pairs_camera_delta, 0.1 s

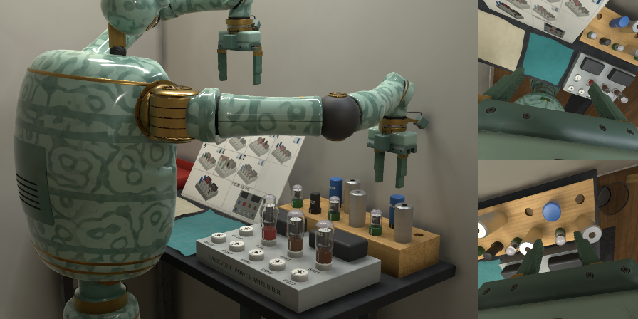R 356 48 1585, 0 97 24, 61 19 -77, 52. L 1 -213 1748, 1 97 24, 72 16 -67, 110. Base. Camera 624, 0 -97 -24

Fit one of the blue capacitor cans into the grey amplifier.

R: position x=+22 y=+5 z=+24 rotation rx=+0.1 ry=+0.2 rz=-0.6 | L: position x=+0 y=+0 z=+0 rotation rx=-0.1 ry=+0.0 rz=+0.0
